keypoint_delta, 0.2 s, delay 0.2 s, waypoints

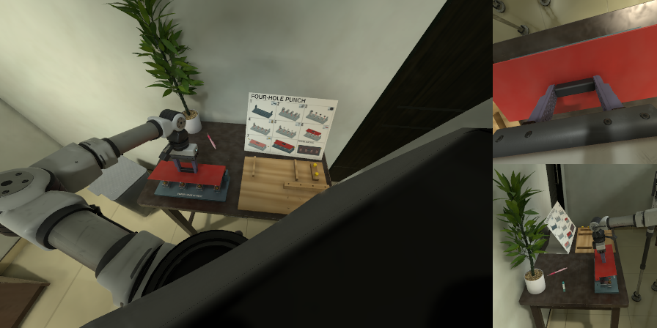R -248 568 400, -2 98 -19, -99 0 10, 60. Camera 696, 0 80 60, 100 0 0

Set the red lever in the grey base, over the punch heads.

R499503499490500503508500501
